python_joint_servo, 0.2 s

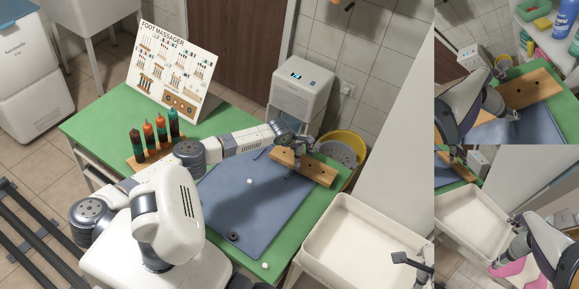R joints -33 69 76 117 86 -97 7, 354 -518 272, 0 0 -100, 100 0 0, 96, tips 15 -12 123, 21 106 124, 4 106 125, -13 107 122, -28 104 102. L joints 78 -11 -80 28 69 -48 41, 739 -125 49, -11 -33 -94, -99 11 8, 90, tips 16 5 124, 24 -99 126, 7 -101 125, -10 -40 66, -22 -40 59. Torso joints 672. Base. Camera -203 -269 1186, 57 31 -76, 48 -88 0
right.servo_j([-0.573, 1.213, 1.320, 2.035, 1.498, -1.696, 0.117])
right.gripper.move(0.096)
right.move_thumb(0.015, -0.012, 0.123)
right.move_index(0.021, 0.106, 0.124)
right.move_middle(0.004, 0.106, 0.125)
right.move_ring(-0.013, 0.107, 0.122)
right.move_little(-0.028, 0.104, 0.102)
left.servo_j([1.363, -0.184, -1.395, 0.481, 1.211, -0.839, 0.711])
left.gripper.move(0.090)
left.move_thumb(0.016, 0.005, 0.124)
left.move_index(0.024, -0.099, 0.126)
left.move_middle(0.007, -0.101, 0.125)
left.move_ring(-0.010, -0.040, 0.066)
left.move_little(-0.022, -0.040, 0.059)
torso.move(0.672)
base.move(0.000, 0.000, 0.000)

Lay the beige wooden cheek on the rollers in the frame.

left.servo_j([1.337, -0.204, -1.394, 0.446, 1.199, -0.800, 0.698])
left.gripper.move(0.083)
left.move_thumb(0.015, 0.001, 0.124)
left.move_index(0.024, -0.095, 0.126)
left.move_middle(0.007, -0.096, 0.125)
left.move_little(-0.021, -0.040, 0.059)
